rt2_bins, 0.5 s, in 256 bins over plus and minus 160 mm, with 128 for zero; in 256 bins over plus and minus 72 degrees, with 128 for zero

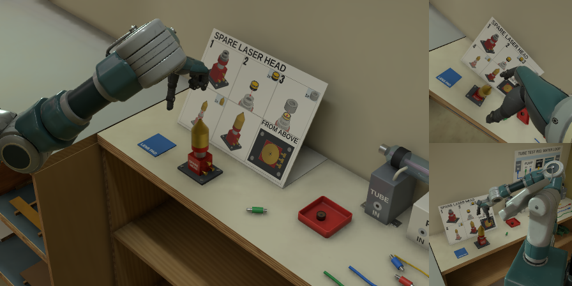R 472 -379 269, 1 -1 -100, 91 -41 2, 96, tips 15 -12 123, 24 105 125, 6 107 125, -10 40 66, -21 39 60. Base. Camera -966 -790 1222, 78 18 -59, 24 -97 1

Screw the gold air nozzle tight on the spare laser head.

0 111 138 138 128 128 131 0 128 128 128 128 128 128 128 128 128 128 128 128 128 128 128 128 128 128
